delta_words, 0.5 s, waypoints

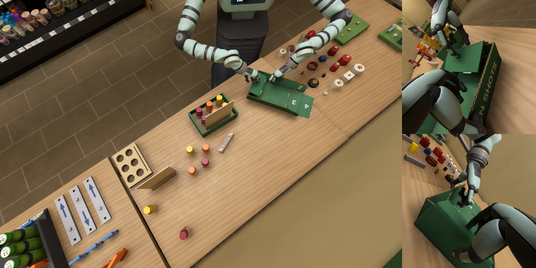R 238 886 608, 22 97 -8, 91 -23 -33, 26, tips 13 12 104, 13 66 106, 5 37 62. L 370 912 627, 0 100 0, 85 0 53, 29, tips 13 -11 91, 13 -67 91, 5 -36 63. Base. Camera 956, -6 95 32, 100 6 0

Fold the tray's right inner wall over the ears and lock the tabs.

R down 4 away 1 tipaway 0 close 1t500500500i501498500m500500500 L right 4 up 36 near 21 cw 18 close 1t500500499i500500500m500500500 B500500500
